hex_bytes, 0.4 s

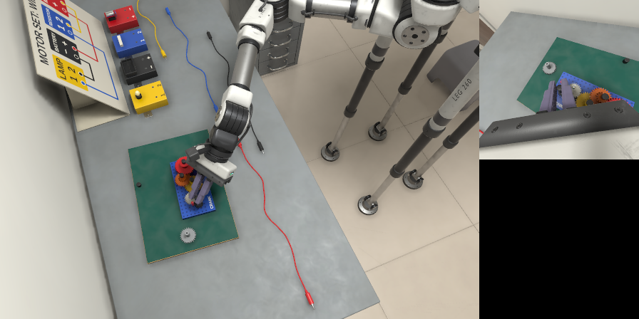R -122 874 333, -42 70 -57, -81 0 59, 11. Base. Camera 1756, -2 89 45, 100 2 0

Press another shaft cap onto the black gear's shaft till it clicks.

7C08018408057EA7FDFFE800800800
